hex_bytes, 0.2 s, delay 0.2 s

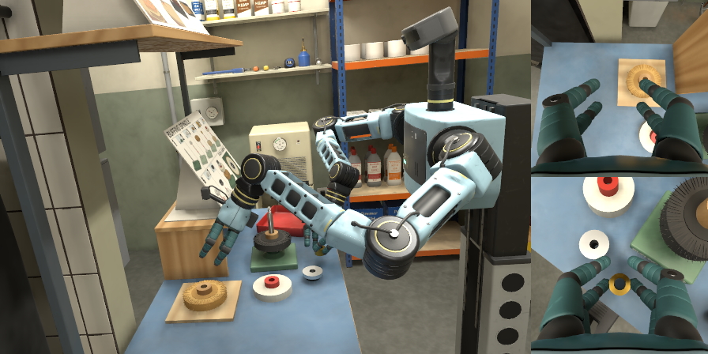R 97 546 1063, -45 84 -29, -55 0 83, 21, tips 19 -19 131, 19 19 131, -19 21 131, -19 -21 131. L -158 417 839, -57 82 3, 5 0 100, 51, tips 19 34 131, 19 -34 131, -19 -34 131, -19 34 131. Base. Camera 611, -3 29 96, 100 9 0

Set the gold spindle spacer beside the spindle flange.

800800800800800800CE38008008008008008008007F37F380081B7FF8008008008008008008AF800800800800800800800800800800800800800800800
